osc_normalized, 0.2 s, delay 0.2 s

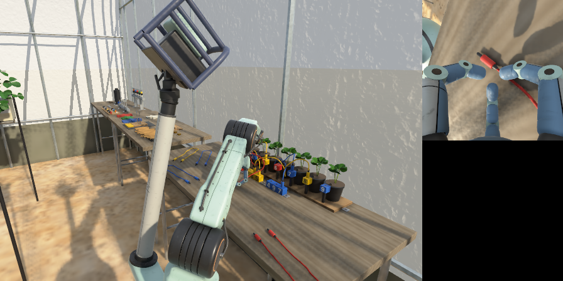R 348 372 28, -57 -7 -82, 81 10 -58, 22, tips 0 -19 133, 16 10 132, -17 9 133. Base. Camera -275 -479 561, 50 81 -30, 85 -52 -1

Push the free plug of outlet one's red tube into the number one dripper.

[-0.020, 0.004, -0.017, 0.000, 0.001, 0.026, 0.69, 0.000, 0.000, 0.000, 0.000, 0.000, 0.000, 0.000, 0.000, 0.000, 0.000, 0.000, 0.000]
